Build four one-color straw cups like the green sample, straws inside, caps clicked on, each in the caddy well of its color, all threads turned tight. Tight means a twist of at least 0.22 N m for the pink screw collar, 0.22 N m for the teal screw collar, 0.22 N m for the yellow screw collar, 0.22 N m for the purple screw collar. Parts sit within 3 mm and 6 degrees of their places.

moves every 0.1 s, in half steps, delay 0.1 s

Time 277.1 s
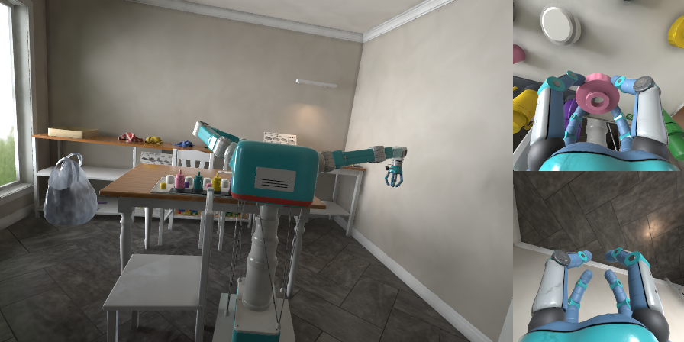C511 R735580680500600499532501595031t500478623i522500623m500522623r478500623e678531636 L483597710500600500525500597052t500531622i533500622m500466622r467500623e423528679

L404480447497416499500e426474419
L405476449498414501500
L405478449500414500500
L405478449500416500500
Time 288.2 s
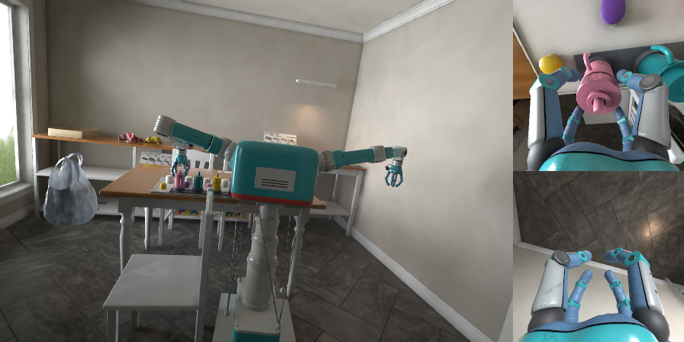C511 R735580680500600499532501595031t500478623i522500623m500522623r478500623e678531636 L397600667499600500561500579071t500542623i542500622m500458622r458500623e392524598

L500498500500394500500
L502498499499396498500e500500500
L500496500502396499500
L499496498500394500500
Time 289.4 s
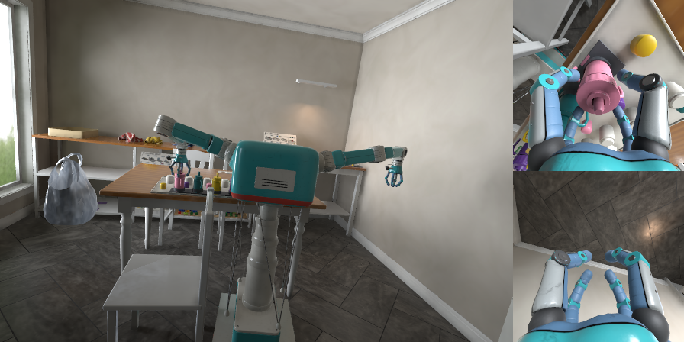C511 R735580680500600500532501595031t500478623i522500623m500522623r478500623e678531636 L397599667500600500402500482071t500542623i542500622m500458622r458500623e392523598

L502496499500420500500e499502498
L500498500502440499500
L500498500502466499500
L499498498
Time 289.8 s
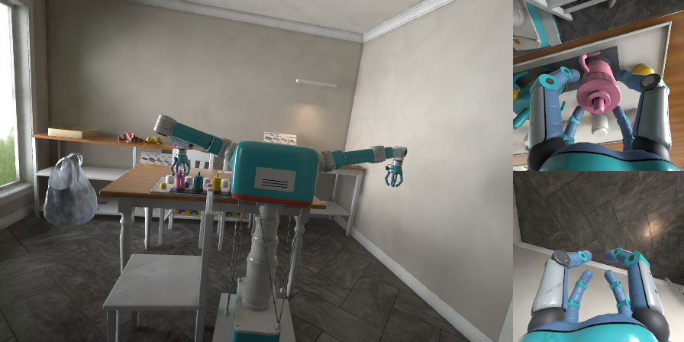C511 R735580680500600499532501595031t500478623i522500623m500522623r478500623e678531636 L397599667500600500425500434071t500542623i542500622m500458622r458500623e392523598

hold
Lt500496500i496500500m500504500r504500500
Lt500495500r505500500
Li495500500m500505500
Lt500495500i495500500m500504500r505500500
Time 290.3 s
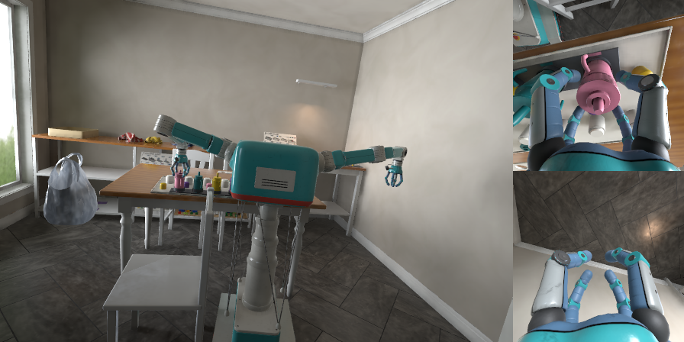C511 R735580680500600500532501595031t500478623i522500623m500522623r478500623e678531636 L397599667500600500426500433066t500540623i540500623m500460623r460500623e392523598

Lt500496500m500504500r505500500
Lt500496500i496500500m500504500r505500500
Lt500496500i496500500m500504500r505500500
Lt500501500i499500500m500499500r499500500
Lt500488496i483500495m500518495r518500494
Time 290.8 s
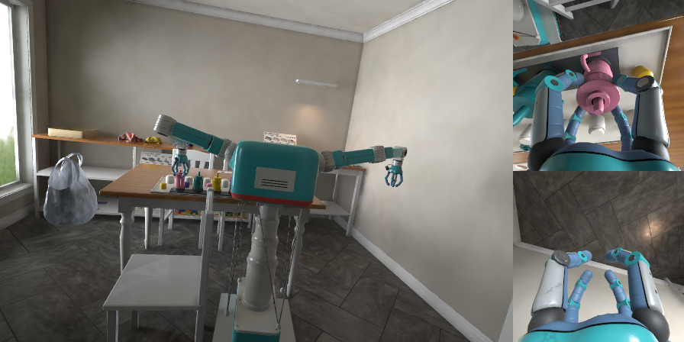C511 R735580680500600500532501595031t500478623i522500623m500522623r478500623e678531636 L397599667500600500426500433057t500535623i536500623m500464623r465500623e392523598

Lt500475490i466500485m500535485r535500484
Lt500466483i456500474m500545474r545500472
Lt500468484r544500473
hold
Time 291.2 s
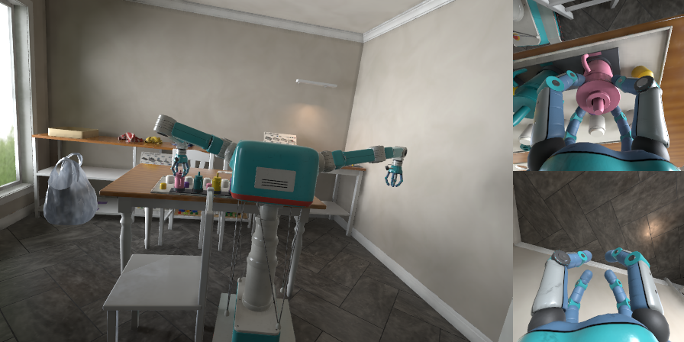C511 R735580680500600499532501595031t500478623i522500623m500522623r478500623e678531636 L397599667500600500426500433052t500532622i533500622m500466622r467500622e392523598

Li458500475
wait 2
L500500500
L500502500500504500500
L499502498500530500500
L499502498498562501500
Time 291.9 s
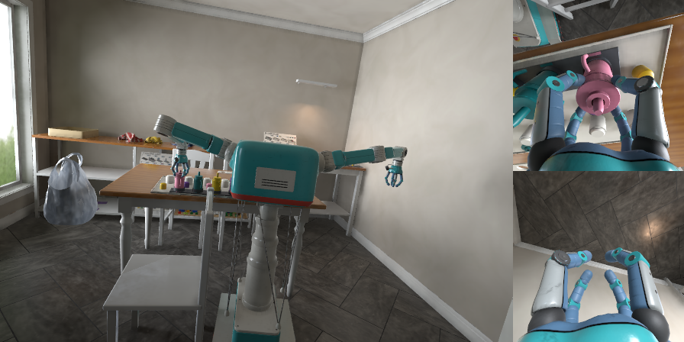C511 R735580680500600500532501595031t500478623i522500623m500522623r478500623e678531636 L397599667500600500423500436052t500532622i533500622m500466622r467500622e392523598

L499502498498586501500
L499502498500600500500e499506503
L501502497500608500500
L501502497498610501500
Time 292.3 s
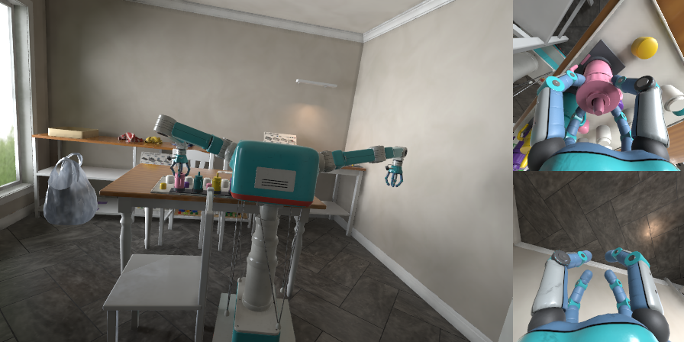C511 R735580680500600500532501595031t500478623i522500623m500522623r478500623e678531636 L397600667500600500400500497052t500532622i533500622m500466622r467500622e392523598

L499502498498608501500e498504501
L499502498498608501500
L499502498500610500500
L501502497500610500500
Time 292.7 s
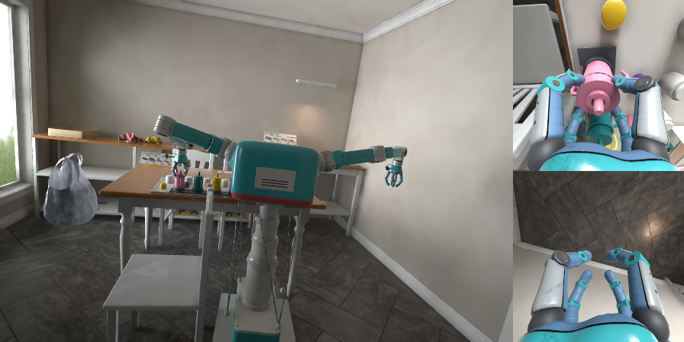C511 R735580680500600500532501595031t500478623i522500623m500522623r478500623e678531636 L397600667500600500429500571052t500532622i533500622m500466622r467500622e392524598

L499502496501608502500e500508500
L499502496499608503500
L499504498498608501500
L499504498498608501500
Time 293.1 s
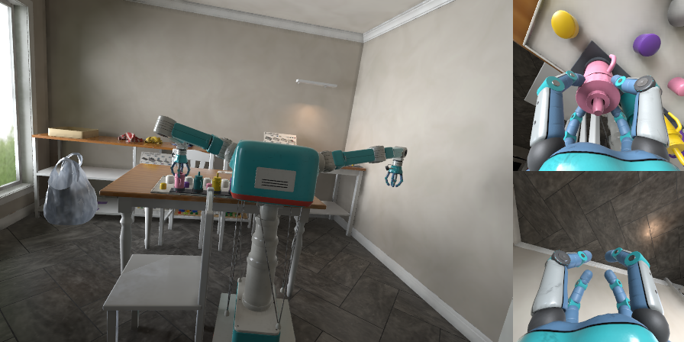C511 R735580680500600499532501595031t500478623i522500623m500522623r478500623e678531636 L397600667500600500503500600052t500532622i533500622m500466622r467500622e392524598

L499506496500608500500e499504498
L499508496500610500500
L499512496500608500500
L499514498499606503500
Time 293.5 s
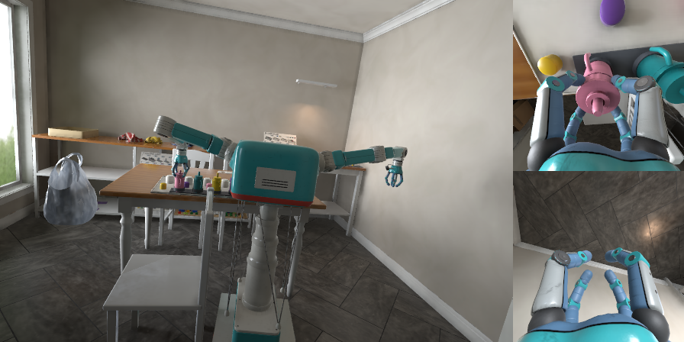C511 R735580680500600500532501595031t500478623i522500623m500522623r478500623e678531636 L397600667500600500575500566052t500532622i533500622m500466622r467500622e392524598

L497514499498598501500e497506503
L497516497500590500500
L497516497500582500500
L497516499498576501500
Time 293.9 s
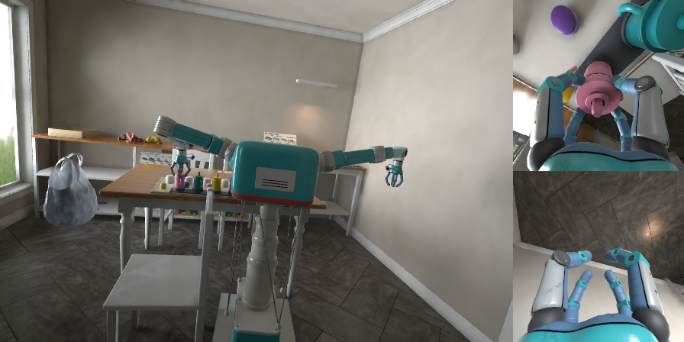C511 R735580680499600500532501595031t500478623i522500623m500522623r478500623e678531636 L397600667500600501600500494052t500532622i533500622m500466622r467500622e392525598

L497516499498574501500
L497516499500574500500
L497516499500572500500e498506501
L497516499498572501500e497508503
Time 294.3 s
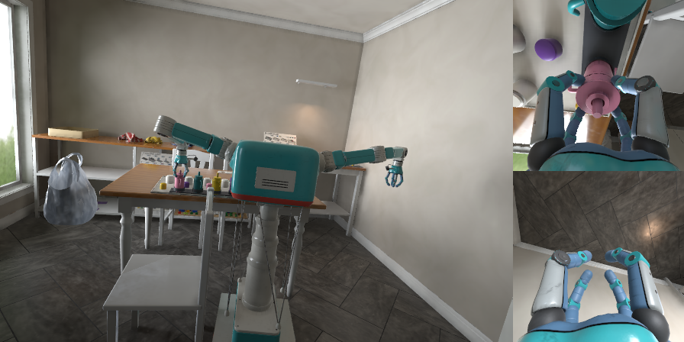C511 R735580680499600500532501595031t500478623i522500623m500522623r478500623e678531636 L397600667500600501585501448052t500532622i533500622m500466622r467500622e392524598

L497516499498564501500
L497516499500552500500
L499516498499532498500
hold
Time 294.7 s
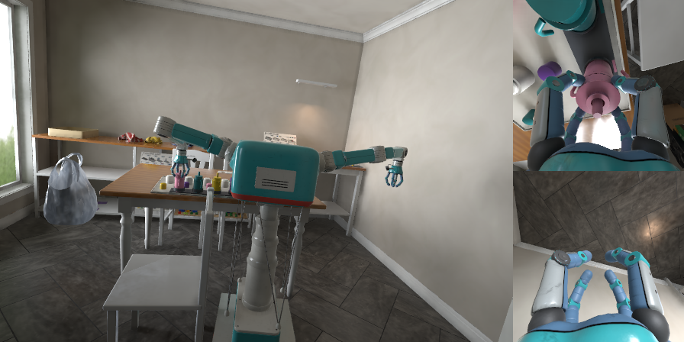C511 R735580680499600500532501595031t500478623i522500623m500522623r478500623e678531636 L397600667500600500556500417052t500532622i533500622m500466622r467500622e392525598

hold
L499516498500504500500t500476490i466500484m500535484r535500484
Lt500491498i487500497m500513497r513500497
Lt500501500i500500501m500500501r500500501
Lt500502500i502500500m500498500r499500500
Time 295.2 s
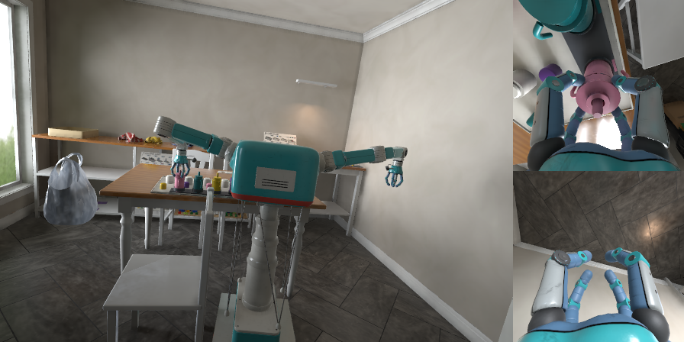C511 R735580680499600500532501595031t500478623i522500623m500522623r478500623e678531636 L397600667500600501555501417054t500533622i534500622m500466622r466500622e392525598

Lt500503500i503500500m500497500r498500500
Lt500503500i503500500m500497500r497500500
Lt500509500i508500500m500492500r491500500
Lt500508501i508500501
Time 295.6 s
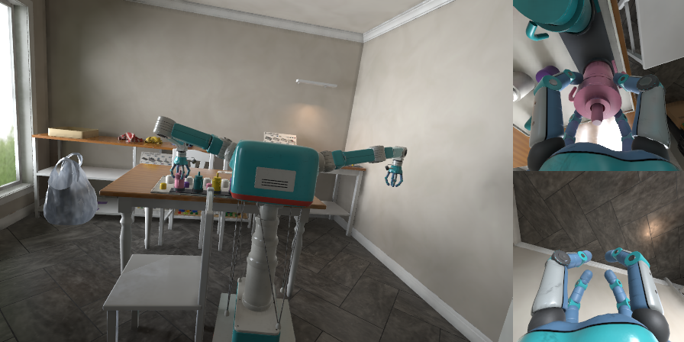C511 R735580680500600499532501595031t500478623i522500623m500522623r478500623e678531636 L397603667500600500554500416061t500537622i537500622m500462623r464500622e392525598

Li506500501
hold
hold
Lm500500501r499500501
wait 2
L500478500
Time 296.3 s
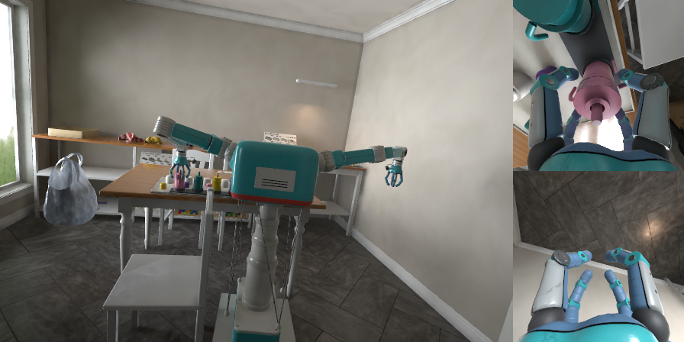C511 R735580680500600500532501595031t500478623i522500623m500522623r478500623e678531636 L397603667500600500554500416075t500544623i544500623m500456623r455500623e392525598

L503456503500496500500t500504500i504500500m500496500r496500500
L516434509500486500500t500513500i513500500m500487500r488500500
L530420516500472500500t500521500i521500500m500479500r480500500
L553428531500450500500t500523501i525500500m500475500r475500500
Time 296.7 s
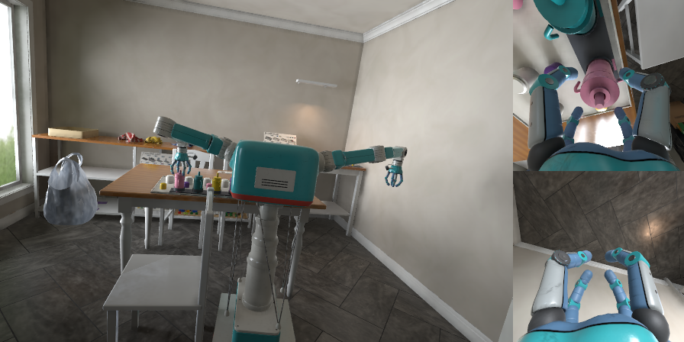C511 R735580680500600500532501595031t500478623i522500623m500522623r478500623e678531636 L398594668500600500558500419082t500548623i548500624m500453624r452500624e392525597

L576450546499430498500i518500499
L587478552499420498500t500509499m500490499r490500499
L589500553500418500500
L589510553500416500500
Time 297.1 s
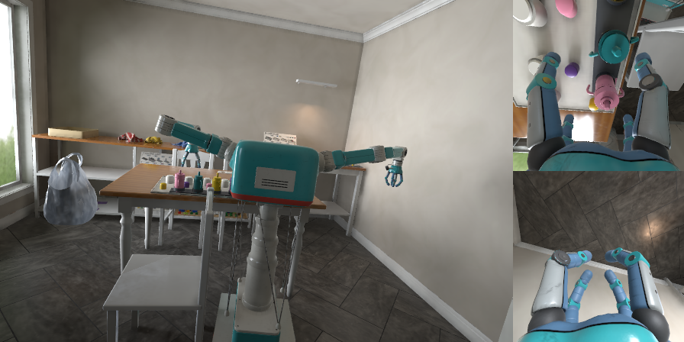C511 R735580680500600500532501595031t500478623i522500623m500522623r478500623e678531636 L416583678500600500592500461126t500572624i572500623m500428623r427500623e391522613

L589512553501414497500
L588514554502414499500e515490599
L588514554500416500500e525486604
L589510553502416499500
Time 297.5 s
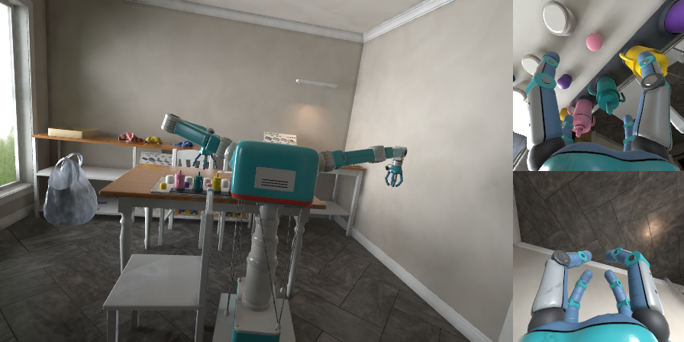C511 R735580680500600500532501595031t500478623i522500623m500522623r478500623e679531636 L436587690499600500597501524126t500573623i572500623m500428623r427500623e394520636

L589512553502414499500
L588514554501414497500
L588514554501416497500
L589512551500416500500e565494589
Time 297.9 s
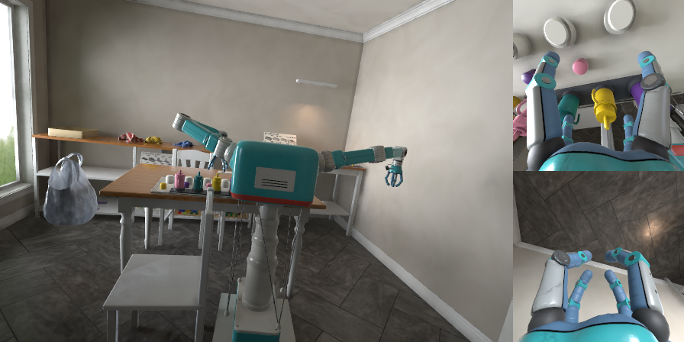C511 R735580680500600500532501595031t500478623i522500623m500522623r478500623e679531636 L453590701500600500569500572126t500573623i572500623m500427623r427500623e401519653

L589512551500416500500
L589512553502416499500
L588512554502414499500
L587512552502414499500
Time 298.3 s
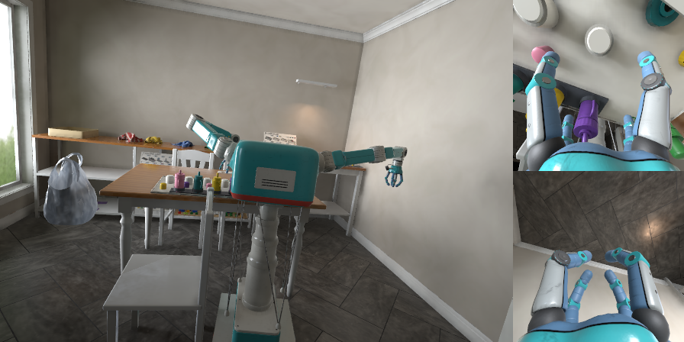C511 R735580680500600500532501595031t500478623i522500623m500522623r478500623e678531636 L475594714500600500505500600126t500573623i572500623m500427623r427500623e421519675

L589512551502416499500e589504558
L589512551500416500500e595504551
L587514552502418499500
L576516546502428499500
